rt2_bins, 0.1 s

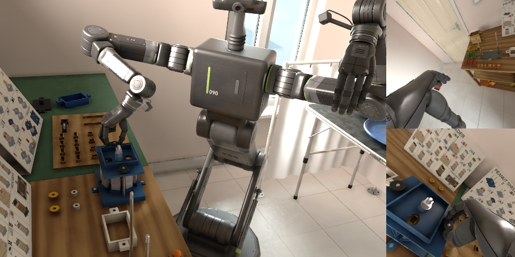R 402 -274 133, 0 0 -100, 76 -65 0, 20, tips 14 28 124, 24 64 126, 6 63 125, -10 40 61, -21 39 56. L 419 396 478, 0 0 -100, -100 0 0, 96, tips 15 12 123, 21 -106 124, 4 -106 125, -13 -107 122, -28 -104 102. Base. Camera 1345 380 816, -82 -32 -47, -40 91 8

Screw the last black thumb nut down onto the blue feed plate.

0 128 128 128 127 128 102 241 128 129 127 128 128 128 128 128 128 128 128 127 128 128 128 128 128 128 128 128 128 0 128 128 128 128 128 128 128 128 128 128 128 128 128 128 128 128 128 128
